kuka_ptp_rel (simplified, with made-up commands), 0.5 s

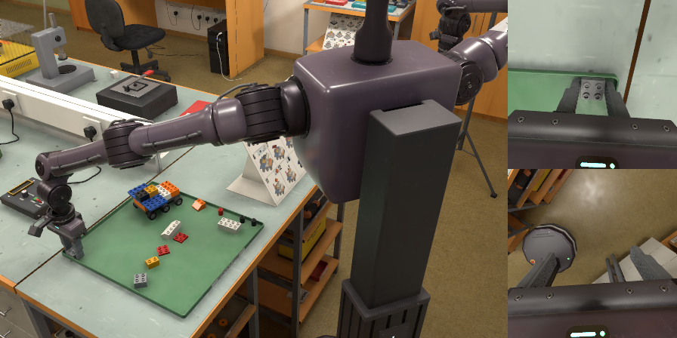R joints -5 117 -4 106 -73 23 110, 389 -473 302, 0 0 -100, 0 -100 0, 110. L joints 56 63 -90 28 -61 19 8, 375 682 21, 0 0 -100, 79 62 0, 36. Torso joints 814. Base. Camera -724 498 970, 78 -25 -57, -32 -95 -3

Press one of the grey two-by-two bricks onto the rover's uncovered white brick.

R: PTP_REL {A1 -0.10, A2 0.03, A3 0.08, A4 -0.03, A5 0.02, A6 0.02, A7 0.02}
L: PTP_REL {A1 -0.40, A2 0.82, A3 0.73, A4 1.52, A5 0.47, A6 -0.77, A7 0.53}
L: GRIP(0.3)
